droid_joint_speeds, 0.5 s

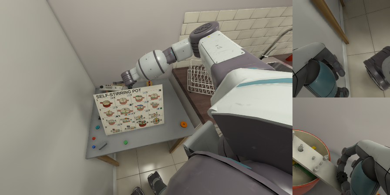R joints 96 49 -119 105 36 -68 111, 691 -298 890, 4 -3 -100, 84 -53 4, 3, tips 13 41 133, 37 73 136, 9 55 87. L joints -37 18 -9 114 2 -55 19, 80 221 561, -45 -1 -89, -89 0 45, 30, tips 21 -33 153, 30 -83 154, 6 -83 155. Torso joints 557. Base. Head -36 51. Camera 105 -45 1532, 51 -37 -78, -59 -81 0

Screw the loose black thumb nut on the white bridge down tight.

[0.00, 0.00, 0.00, 0.00, 0.00, 0.00, 0.00, 1.00, 0.015, -0.003, -0.001, -0.012, 0.005, 0.000, 0.000, 0.000, 0.000, 0.00, 0.00, 0.00, 0.00, 0.00, 0.00, 0.00, 0.75, 0.000, 0.000, 0.000, 0.000, 0.000, 0.000, 0.000, 0.000, 0.000, 0.000, 0.000, 0.000, 0.000, 0.00, 0.00]
